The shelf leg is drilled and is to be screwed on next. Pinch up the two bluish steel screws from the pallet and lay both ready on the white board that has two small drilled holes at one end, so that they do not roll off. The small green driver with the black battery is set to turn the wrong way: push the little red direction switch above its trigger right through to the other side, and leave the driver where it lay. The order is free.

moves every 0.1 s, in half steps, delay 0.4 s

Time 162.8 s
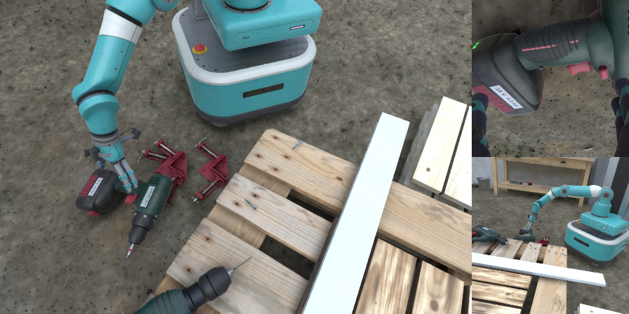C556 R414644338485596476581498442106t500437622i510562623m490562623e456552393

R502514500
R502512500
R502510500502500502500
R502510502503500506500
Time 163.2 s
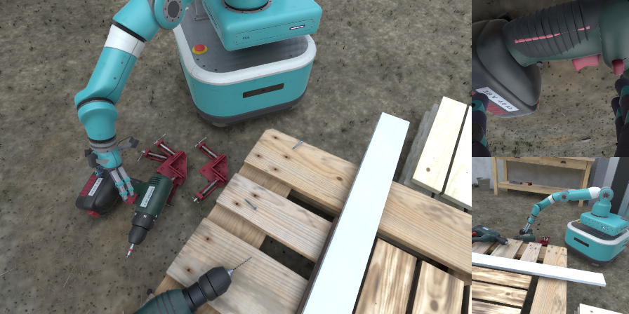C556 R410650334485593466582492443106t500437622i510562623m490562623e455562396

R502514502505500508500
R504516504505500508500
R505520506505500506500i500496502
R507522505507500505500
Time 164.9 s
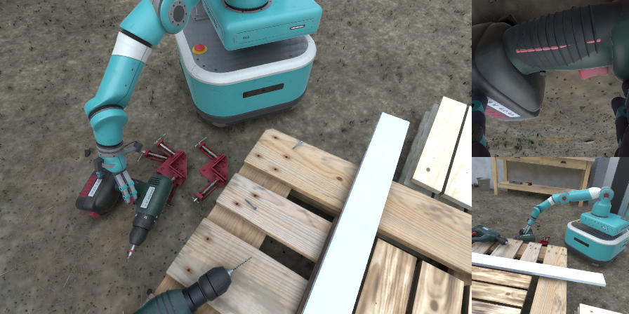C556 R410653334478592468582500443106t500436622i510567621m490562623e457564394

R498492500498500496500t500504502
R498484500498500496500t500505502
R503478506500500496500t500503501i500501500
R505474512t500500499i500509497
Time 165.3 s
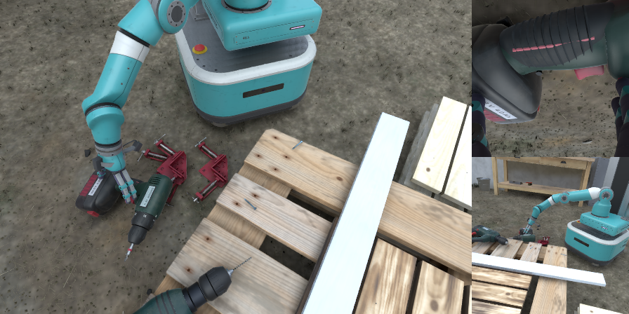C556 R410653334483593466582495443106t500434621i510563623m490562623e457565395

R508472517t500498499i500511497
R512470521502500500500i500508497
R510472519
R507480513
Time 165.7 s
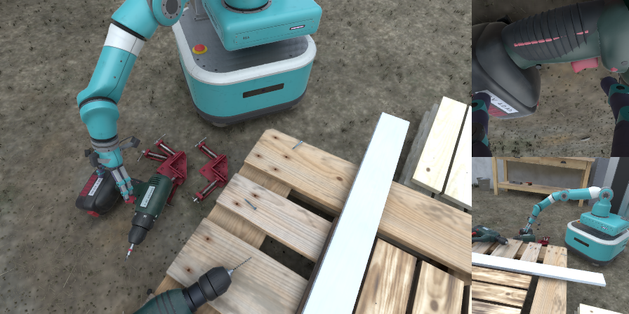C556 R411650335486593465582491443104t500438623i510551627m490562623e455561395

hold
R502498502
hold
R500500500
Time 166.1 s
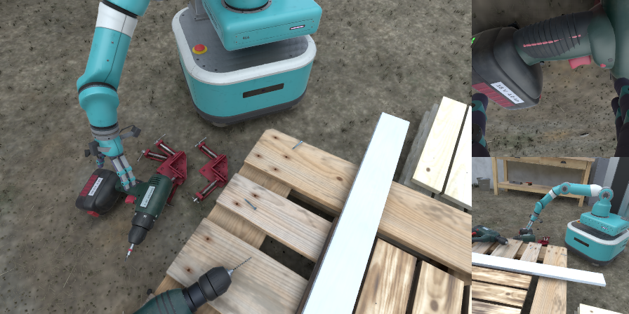C556 R412643339486593466582492443106t500436622i510562624m490562623e454547395

hold
hold
hold
hold
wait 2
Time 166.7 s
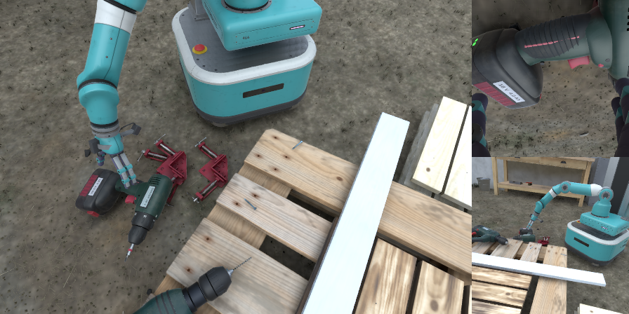C556 R413642339486593466582492443106t500436622i510563623m490562623e454545395

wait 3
R510492497504492502500t500505500i500496500m500496500
R522482494506482503500t500512500i500488500m500488500
R531472489508476503500t500512500i500488500
R541462486510470503500t500510500i500489500m500490500
R555452483510468503500t500508500i500489499m500490499
R567448482510468503500i500489495m500489496
R578450479510468503500t500505499i500489491m500489492
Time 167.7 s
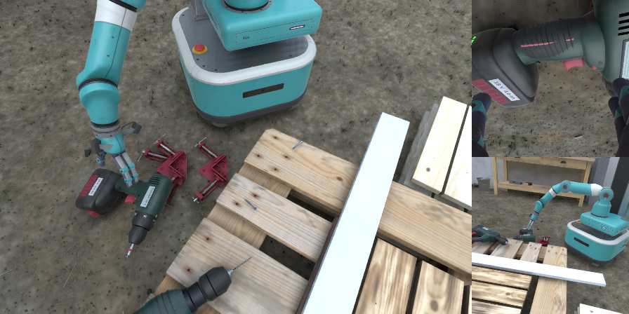C556 R415640339487594467585494448102t500441623i510558624m490557624e455543394

R588456474510466503500t500505497i500488487m500487487
R594468473508466501500t500507494i500489490m500489489
R596480473508468501500t500508491i500489494m500490493
R600490471510468501500t500511488i500490498m500490497
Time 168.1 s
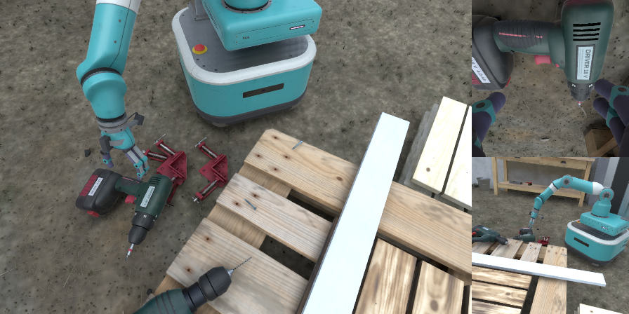C556 R425632336491595471594499466079t500452623i510545623m490545623e461533391

R600500471510468501500t500511491i500488499m500489499
R600508471508466501500t500508495i500492500m500489500
R600512473508466499500t500506498i500495500m500495500
R600514473508468501500t500505500i500496500m500496500
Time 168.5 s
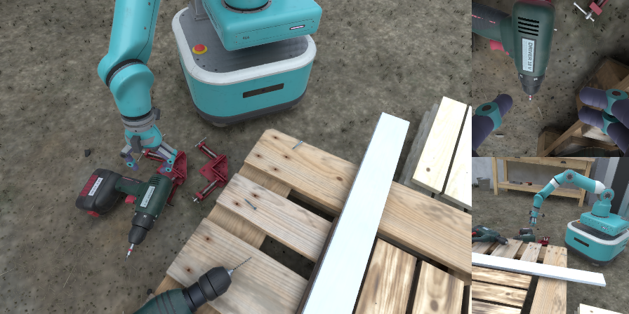C556 R447623330495597477600504495053t500461617i510528610m490528610e472524387

R598514471508468501500t500508500
R594516473508468501500t500507500m500498500
R588514474506466503500t500506500
R574512477506466503500t500505500
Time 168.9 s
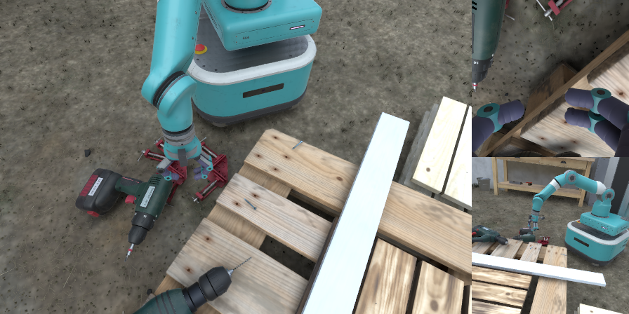C556 R470624323499599483598504520031t500472608i510518609m490517609e484526382

R561510482508468503500t500500499
R547508488506472501500t500502499i500498499m500497499
R533506491504480502500t500502500i500500499m500499500
R516502495502488502500t500502499i500499499m500499499
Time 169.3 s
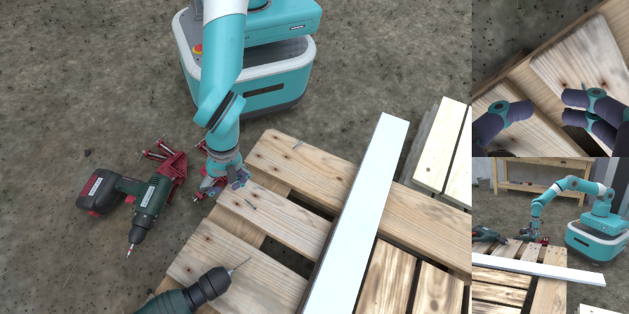C556 R491627318500599489589505544021t500480608i510515609m490515609e496534378

R504500498500496500500t500501500i500501500m500501500
Ri500501501
R500500500
R500502500
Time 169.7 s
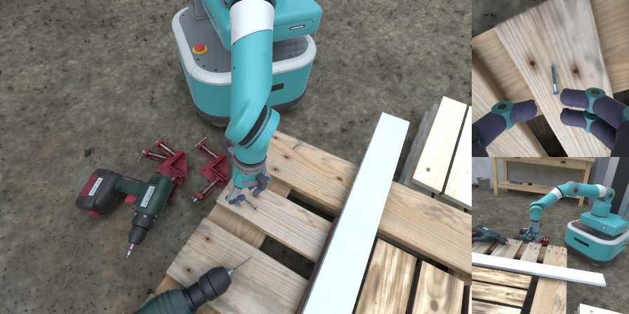C556 R501629315500600494578504562017t500483608i510514609m490514609e503542376

R500510500
R500522500
R500534500
R500542502502500500500
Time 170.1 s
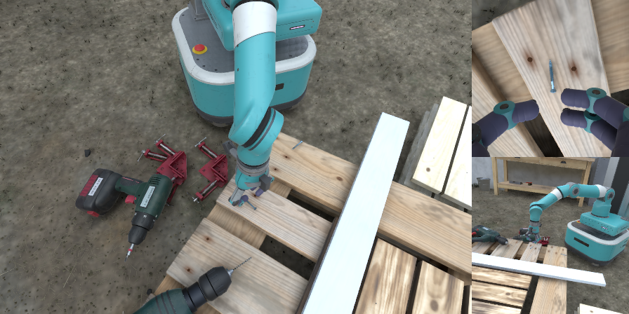C556 R502629314500600494577504563017t500484608i510515609m490514609e503542376

R500540502
R500532500
R500522498
R500512498
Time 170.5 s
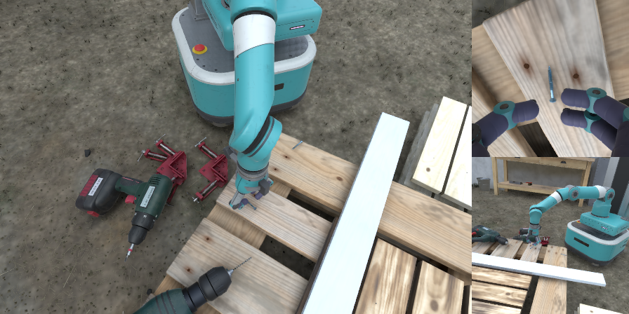C556 R502635314500600495577503563017t500484608i510515609m490515609e503547376

R500506500
hold
hold
R500502500t500504501i500496501m500496501
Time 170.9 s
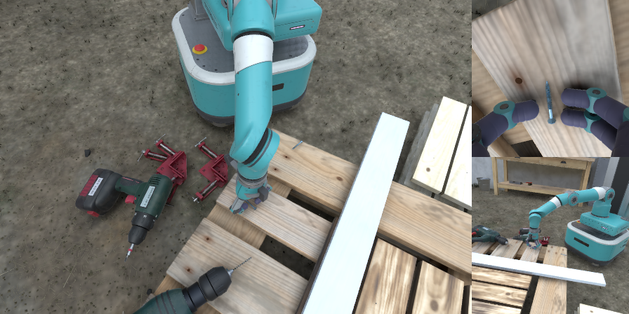C556 R502641315500600496577503563017t500484608i510515609m490515609e503555376

R500504500t500505501
Rt500505500i500496500m500495500
Rt500504500i500496501m500495500
Rt500503500i500496501m500495500
Rt500503500i500496501m500495500
Rt500503500i500496501m500495500
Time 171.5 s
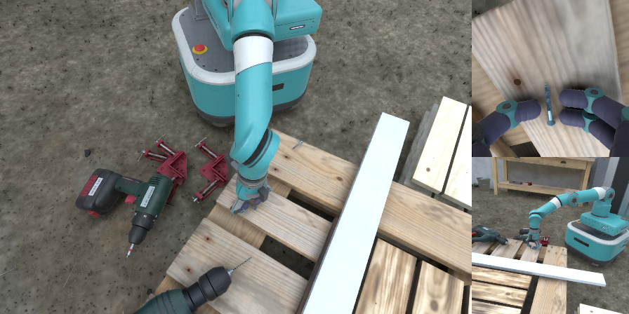C556 R502642315500600495577503563012t500486608i510513609m490512609e503556376

Rt500504500i500496501m500496500
Rt500504500i500496501
Rt500500499i500500499m500499499
Rt500502498i500498499m500498498
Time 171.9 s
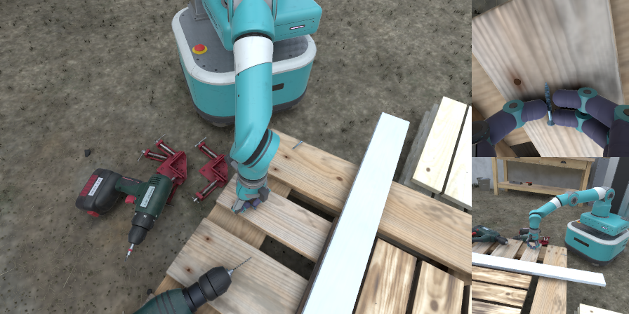C556 R502642315500600495577503563003t500490608i510508609m490507609e503556376

hold
R500496500m500497499
R500488500
R500482500
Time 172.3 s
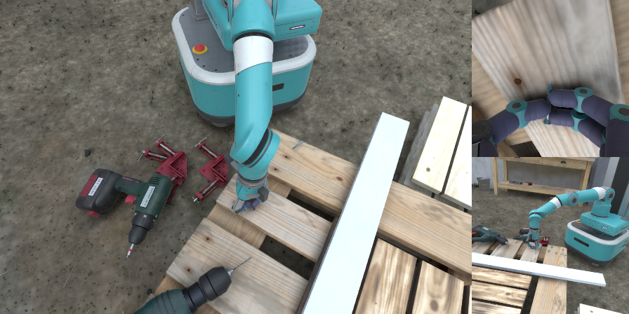C556 R502642315500600495577503563000t500492608i510506609m490505609e503556376

R500480500
R500474500
R500470500
R500468500
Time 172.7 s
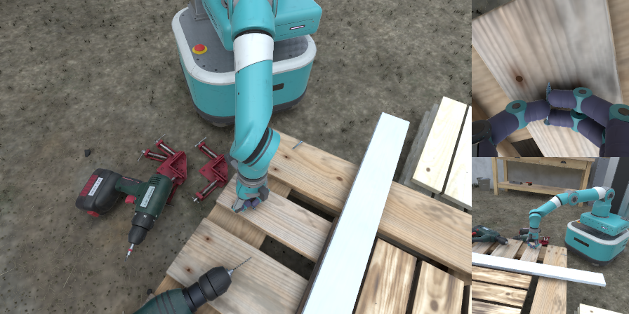C556 R502640315500600495577503563000t500492608i510505609m490504609e503555376

R500472500
R500482500
hold
hold
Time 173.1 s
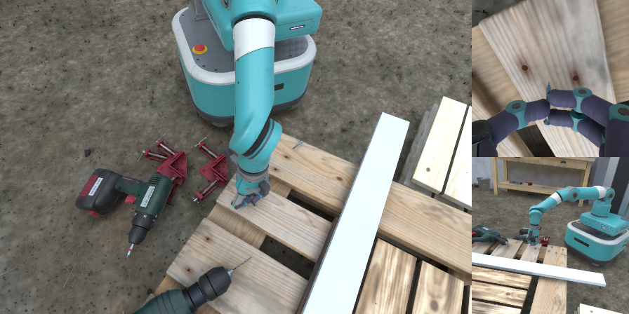C556 R502634314500600495577503563000t500492608i510505609m490504609e503548376

hold
R510498503500494500500
R525494506498486500500
R539492508498482500500
R551490509498478500500
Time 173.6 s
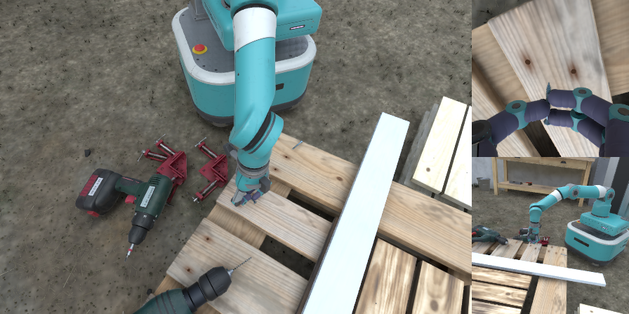C556 R502631314500600495577503563000t500492608i510505609m490504609e503545376

R563486512498476500500
R574486515498476500500
R586488516496476498500
R594490519496476498500
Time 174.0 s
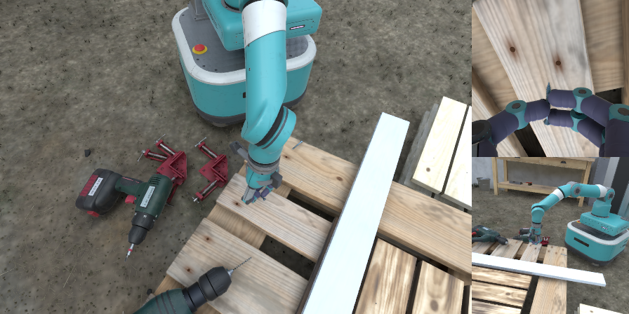C556 R507630316500600494571504570000t500492608i510505609m490504609e506541376

R598492519498476498500
R598498519498476498500
R600500519498476498500
R598500519498476498500
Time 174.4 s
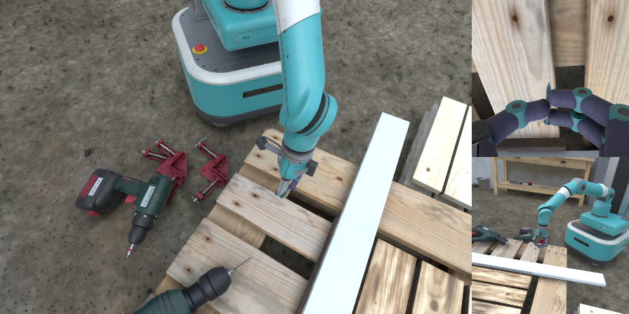C556 R523627319501600492557506582000t500492608i510505609m490504609e514535378

R598500519498474498500
R598502519498476498500
R592502518498478498500
R584502516498482498500
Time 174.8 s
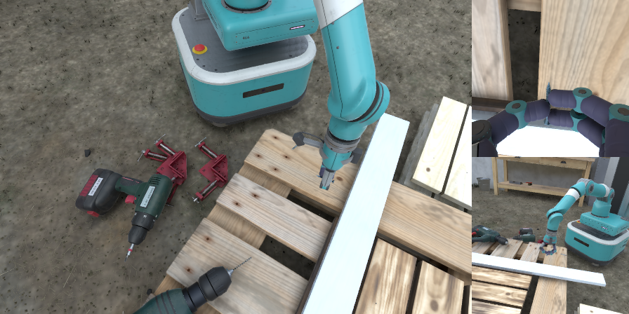C556 R545626323503599491541507591000t500492608i510505609m490504609e526534381

R570504514498488498500
R557510511i500498499
R535518507
R514526503
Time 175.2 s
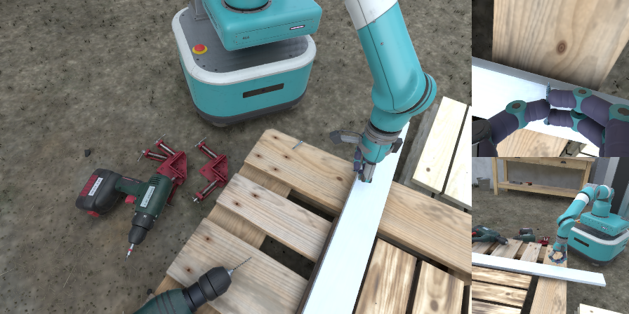C556 R569626327506599490523509597000t500492608i510505609m490504609e537539384

R504522500
R500512500
R500504500
R500502498
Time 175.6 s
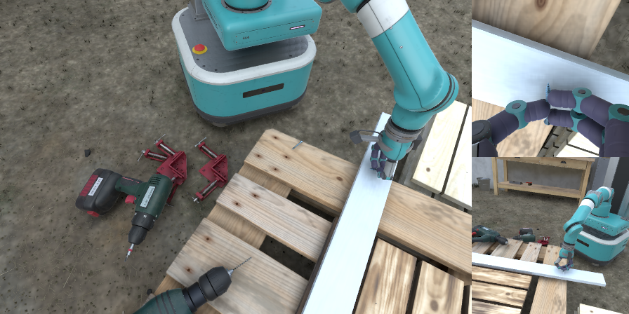C556 R579629330507599489519509598000t500492608i510505609m490504609e543547387

hold
hold
Ri500499499m500498499
R500498500t500501500m500499500
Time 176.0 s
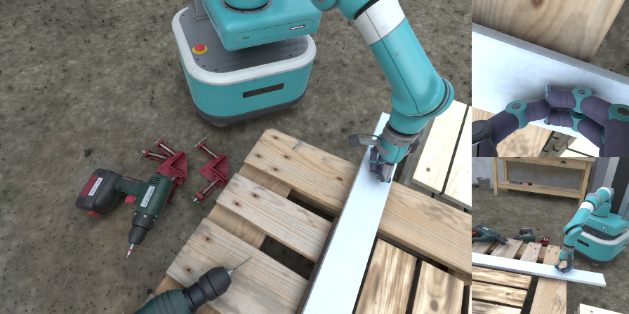C556 R580632330507599489519509598000t500492608i510505608m490504609e543551387

Rt500499500i500501500m500501500
Rt500498500i500502500m500502500
Rt500496500i500504500m500504500
Rt500492500i500508500m500510500
Rt500494500i500508501
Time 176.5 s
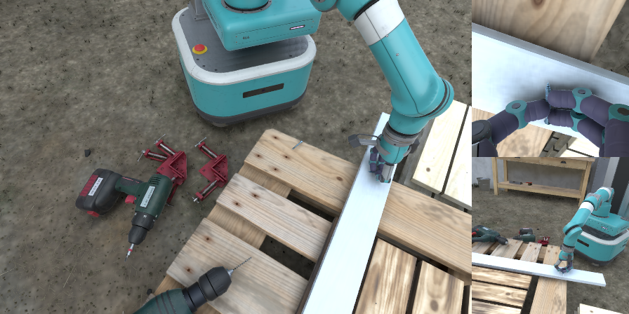C556 R580632329507599489519509598000t500492608i510505608m490504609e543551387

hold
hold
hold
hold
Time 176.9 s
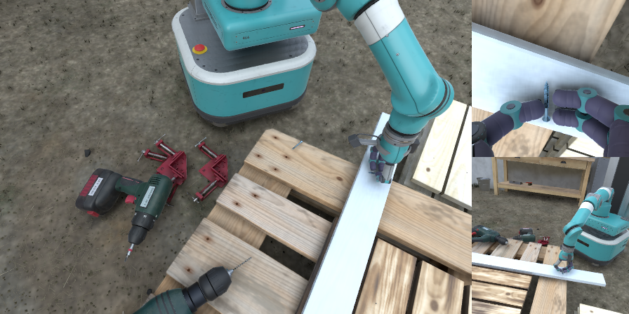C556 R580632329507599489519509598009t500487608i510510608m490510609e543551387

hold
R500494500502508500500
R500490500502518498500
R500486500504528498500
R500480500504534498500
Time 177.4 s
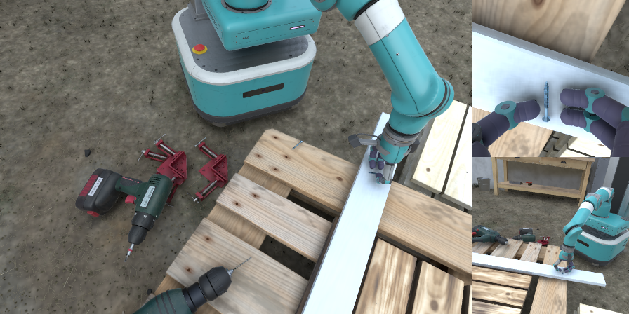C556 R580632329507599489519509598015t500484608i510514609m490514609e543551387

R496476502504536498500
R492472505504536498500
R483480512504536498500
R475488516504536498500
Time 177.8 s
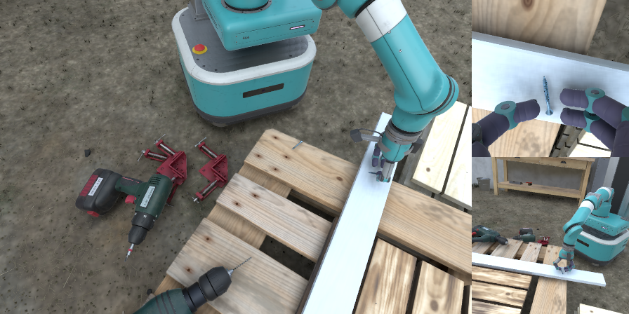C556 R580630329507599490531507595016t500484608i510514609m490514609e543550387

R472494519504536498500
R470496521504536500500
R468498521504536500500
R468498521504536498500
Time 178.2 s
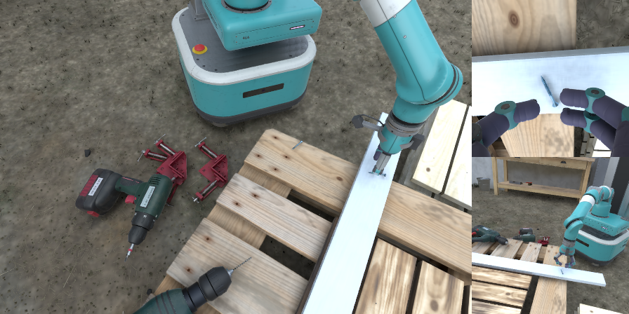C556 R578625331506599491556504582016t500484608i510514609m490514609e543542387

R470498519504536498500
R472500519504536500500
R470500519504536500500
R470500519504536500500
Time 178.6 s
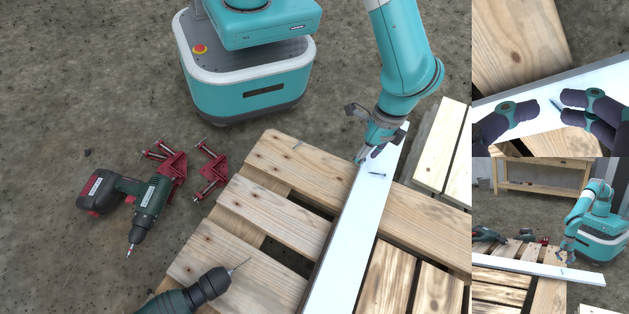C556 R570624336505600492579501561016t500484608i510514609m490514609e540532388

R470502521502536500500
R470502521502534500500
R470502521504536500500
R470504519504536500500
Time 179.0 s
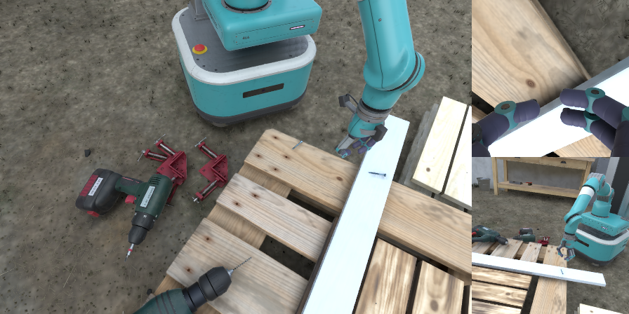C556 R564624339504600493592499540016t500484608i510514609m490514609e538525388

R470504519502536500500
R472504519502536500500
R472506519504536498500
R470508519504536498500
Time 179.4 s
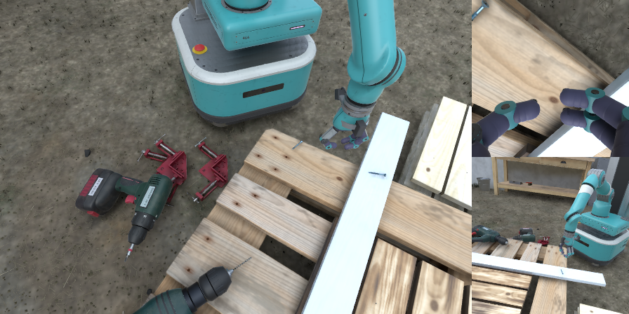C556 R558624344503600494599498513016t500484608i510514609m490514609e535520389

R470508519502536500500
R470508521502536502500
R470508521502536500500
R472508519502536500500
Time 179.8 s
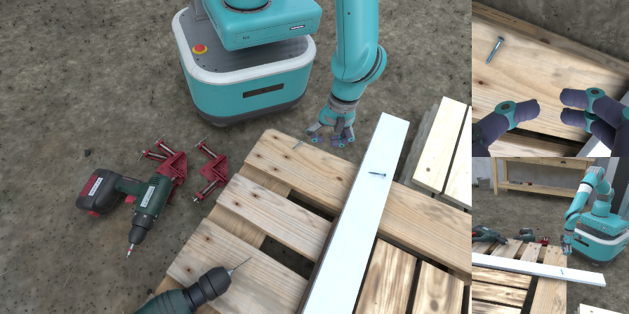C556 R550626349503600495598497482016t500484608i510514609m490514609e532518389

R473506517502536500500
R473506517502536500500
R477506514502536500500
R483506512502534500500
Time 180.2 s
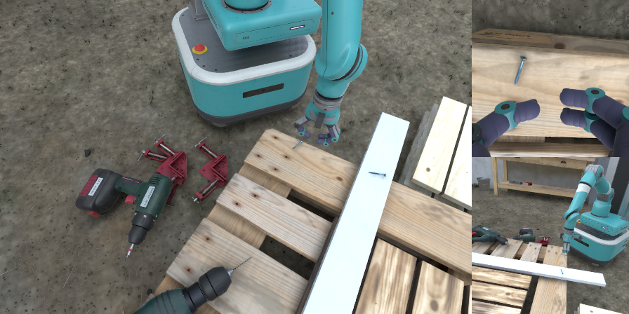C556 R543627353502600496589497455016t500484608i510514609m490514609e529515388

R487504509502530500500
R491502507502522500500
R494502505502512500500
hold
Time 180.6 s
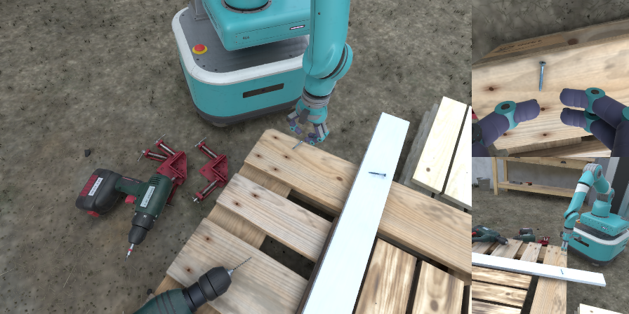C556 R538629356501600497574497432016t500484608i510514609m490514609e527514388

hold
hold
R502510498
R502522498
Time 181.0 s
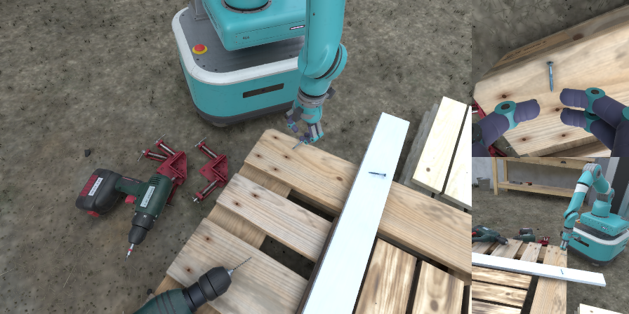C556 R536629358501600498564498423016t500484608i510514609m490514609e526514388

R502532498
R502540498
R502540500
R502532500
R500522500
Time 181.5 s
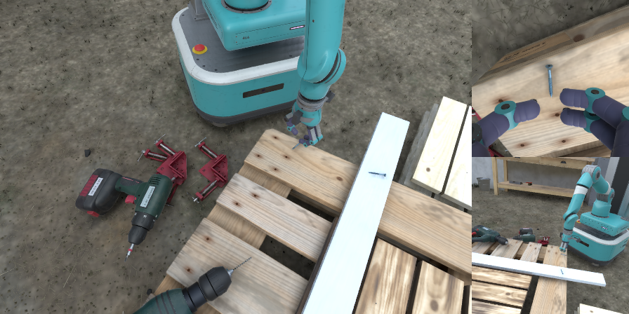C556 R537633357501600498564498423016t500484608i510514609m490514609e526516387

R500512500
hold
hold
hold
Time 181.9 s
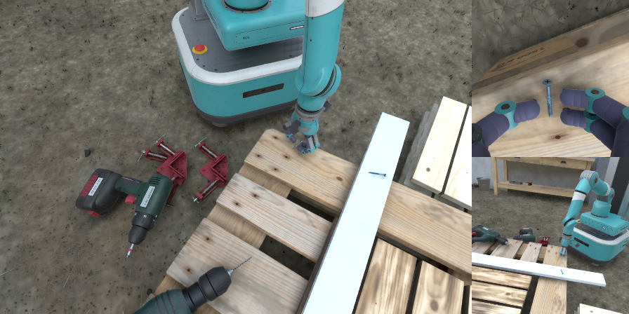C556 R537641357501600499564499423016t500484608i510514609m490514609e527523384

R500502500t500506500i500495500m500495500
hold
R500502500i500495500m500495500
Rt500504500i500495500m500495500
Ri500495500m500495500
R498502500t500503500i500495500m500495500
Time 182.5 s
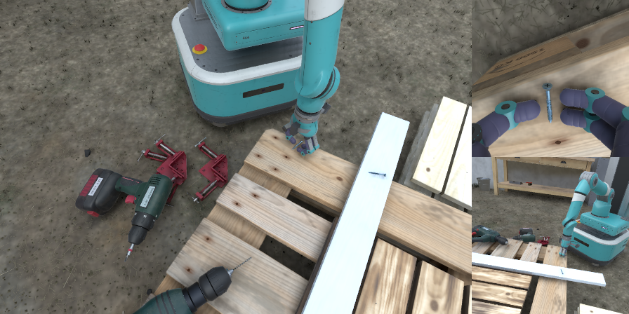C556 R537641357501600498564498423015t500485608i510514609m490514609e528525384

Rt500503500i500495500m500495500
R500494500t500499500i500499500m500499500
R500488500t500501499i500499499m500499499
R500482500t500502498i500499498m500499498
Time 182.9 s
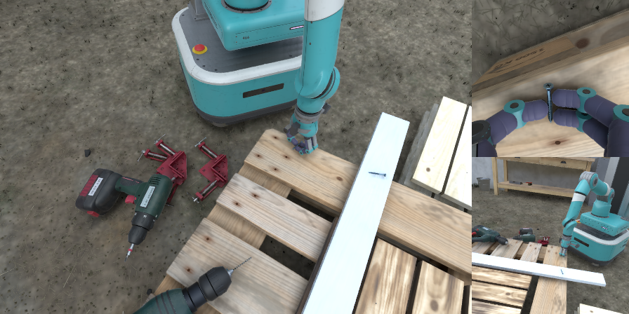C556 R537642357501600498564498423002t500491608i510507609m490507609e528525384

R500478500t500503498i500497498m500497498
R500474500i500497499m500497499
R500470500t500503499
R500470500
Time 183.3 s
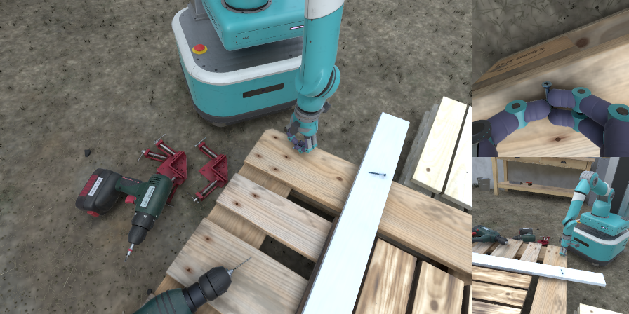C556 R537641357501600498564498423000t500492608i510505609m490505609e527524384

R500472500
R500484500
R500496500
hold
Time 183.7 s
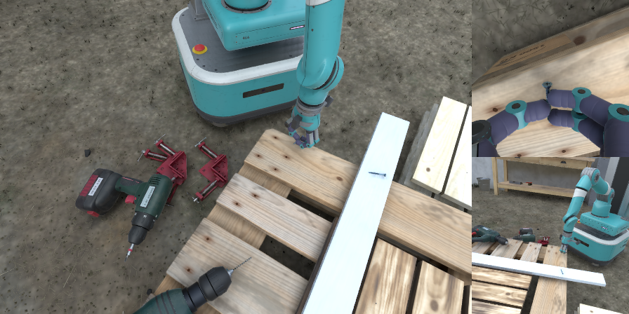C556 R537635357501600498564498423000t500492608i510505609m490504609e527519386

hold
R512496497
R524492494
R535490491
R547488488
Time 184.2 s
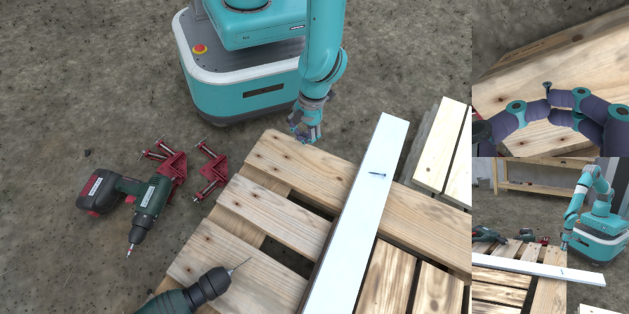C556 R537631357501600498564498423000t500492608i510505609m490504609e526516387

R557486485
R569488484
R581492480
R588494478500500500500
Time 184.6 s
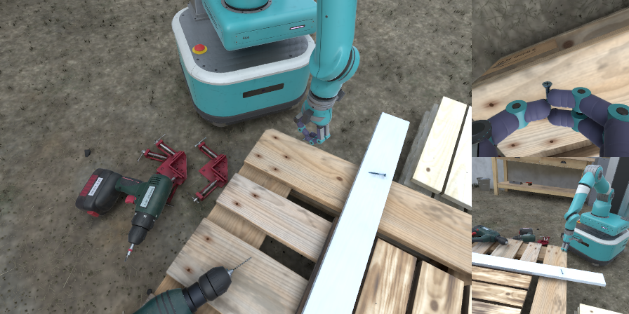C556 R543629356501600498564498423000t500492608i510505609m490504609e529516388

R590498476
R590500476
R586500478
R578502479
